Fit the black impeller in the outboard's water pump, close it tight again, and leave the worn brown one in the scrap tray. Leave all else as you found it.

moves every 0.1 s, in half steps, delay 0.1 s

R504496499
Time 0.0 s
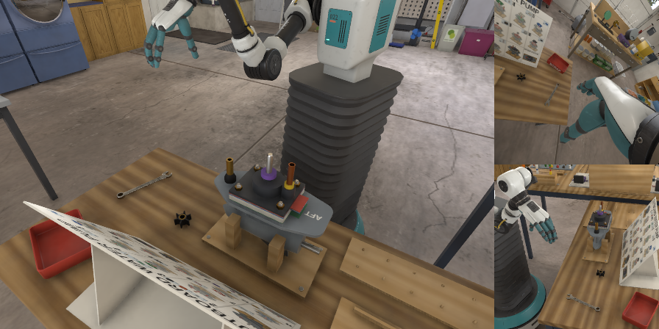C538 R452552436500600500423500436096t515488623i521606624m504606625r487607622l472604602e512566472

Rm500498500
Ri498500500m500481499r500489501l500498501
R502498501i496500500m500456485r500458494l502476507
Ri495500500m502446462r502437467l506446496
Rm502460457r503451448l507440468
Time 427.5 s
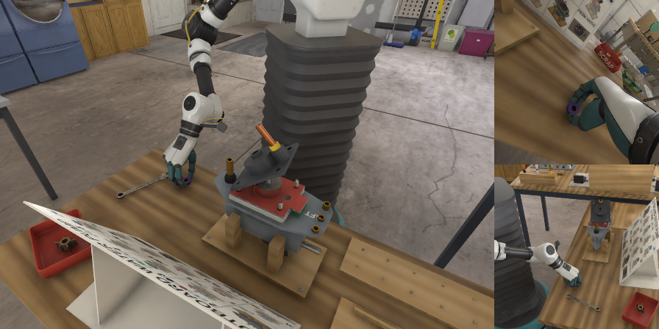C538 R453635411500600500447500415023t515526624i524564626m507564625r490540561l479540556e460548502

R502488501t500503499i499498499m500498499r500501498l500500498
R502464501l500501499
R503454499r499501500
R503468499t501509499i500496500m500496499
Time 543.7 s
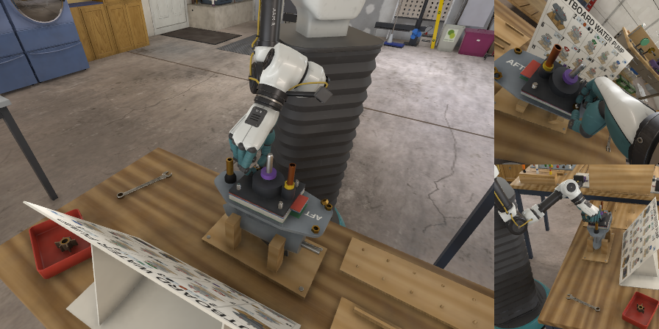C538 R504591366499600500449500414003t517533607i518559609m506543574r490540565l479539559e512573461

Rt501499499i501498498
R504498501500506500500t501504497i502493496m500500499r500500499l500500499
R504496501500542500500t501511494i502488493m500500497r500500497l501500497
R505496504500578500500t501514493i502485491
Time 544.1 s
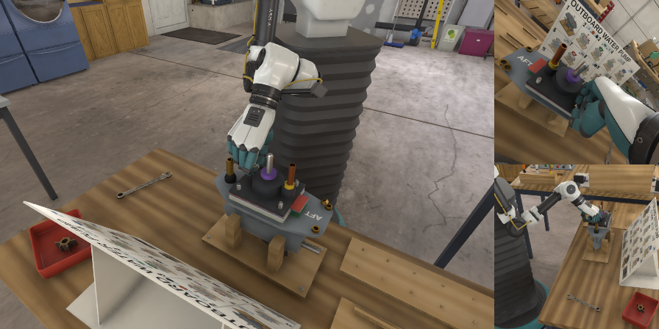C538 R504591366500600500446500416002t518534606i519558608m506543573r490540565l479539558e512573461

R505496504500604500500m500500497r500500497l501501497
R506496502500606500500t501511495i502487493l500500499
R506496500499576502500t500504498i500495498m500500501r500500501
R504496499499530502500t500499500i499501500l500500502
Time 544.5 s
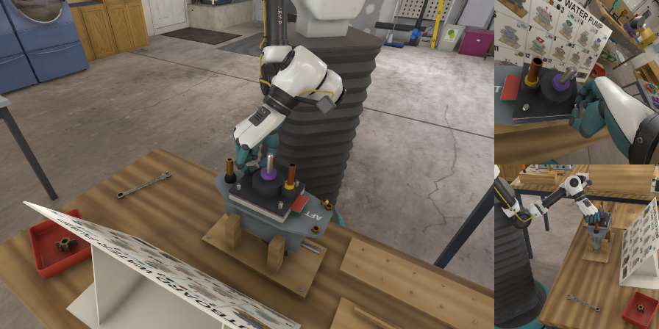C538 R504591367500600500407500463002t517534606i519558609m506543570r490540562l479539556e524571452

R503498499500470500500t500496500i499503500
R500498500500424500500t500495501i499504499l500500501
R497498501500398500500t501496500
R499496502499398502500t500505500i500494499m500500502r500500502l500499502
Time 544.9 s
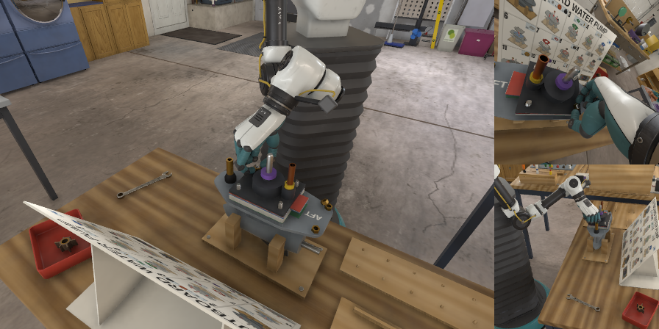C538 R504591366500600500427500432008t517529607i518561608m506543572r490540564l479540557e519573458

R502494501500428500500t500505500i500495500
R502496501500464500500i501495500
Rt500501499i501496498
R504498501500506500500t501507496i502491494m500500498r500501498l500501498
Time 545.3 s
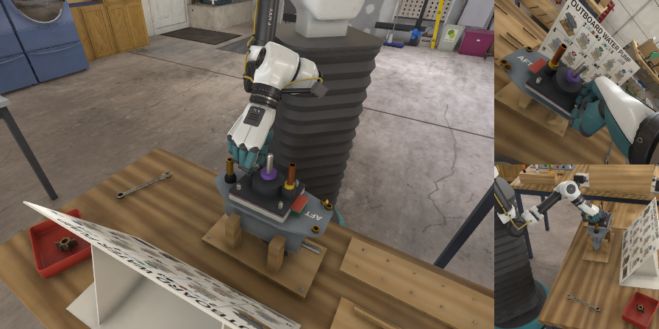C538 R504591366500600500453500412003t518533607i518559609m506543574r490540566l479539559e510573462

R504498501500542500500t502513493i503486491m500500497r500500497l501500497
R503498503500578500500t502514492i503485490m500500497l501501497
R505498504500604500500t502515492i503484490m500500497r500500497l501501497
R506498502499606502500t502512494i503488493l500500499
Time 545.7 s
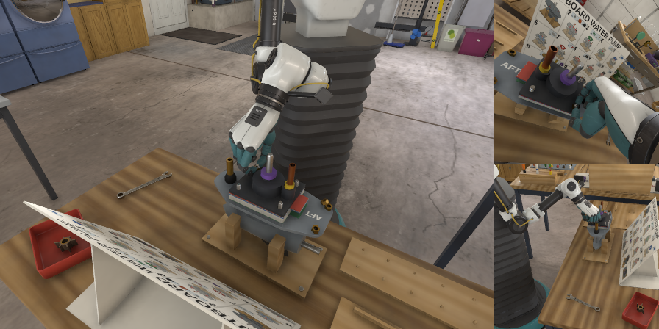C538 R504591367501600500422501438001t516534606i519557608m506543570r491540562l479540556e520572456

R506496500499574502500t501504498i500496498m500500501r500500501l500499501
R507496498499530502500t501498500i497502500
R503498499500470500500t502495501i495504500
R500500500500424500500t501494502i498504500
